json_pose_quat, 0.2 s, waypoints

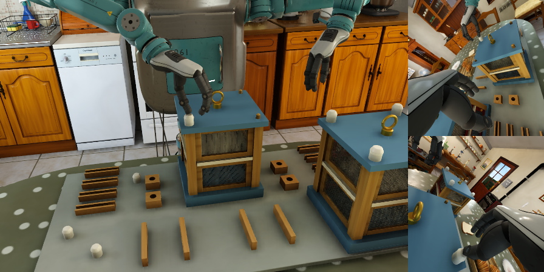R 555 -58 291, 18 17 -97, 68 69 25, 32, tips 15 22 125, 21 70 125, 4 69 125. L 448 288 286, 0 0 -100, -64 77 0, 60, tips 15 -9 125, 21 -84 126, 4 -84 125. Base. Camera 1233 -149 591, -87 14 -48, 17 98 -3
{"right": {"position": [0.555, -0.058, 0.291], "rotation": [0.052, 0.379, 0.917, 0.115], "gripper": 0.032, "thumb": [0.015, 0.022, 0.125], "index": [0.021, 0.070, 0.125], "middle": [0.004, 0.069, 0.125]}, "left": {"position": [0.448, 0.288, 0.286], "rotation": [0.001, -0.340, 0.940, 0.001], "gripper": 0.060, "thumb": [0.015, -0.009, 0.125], "index": [0.021, -0.084, 0.126], "middle": [0.004, -0.084, 0.125]}, "base": [0.000, 0.000, 0.000]}

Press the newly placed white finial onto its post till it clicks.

{"right": {"position": [0.556, -0.059, 0.288], "rotation": [0.049, 0.381, 0.916, 0.113], "gripper": 0.041, "thumb": [0.016, 0.013, 0.125], "index": [0.021, 0.069, 0.125], "middle": [0.004, 0.070, 0.125]}, "left": {"position": [0.450, 0.287, 0.286], "rotation": [0.000, -0.337, 0.942, 0.000], "index": [0.021, -0.085, 0.126], "middle": [0.004, -0.085, 0.125]}}
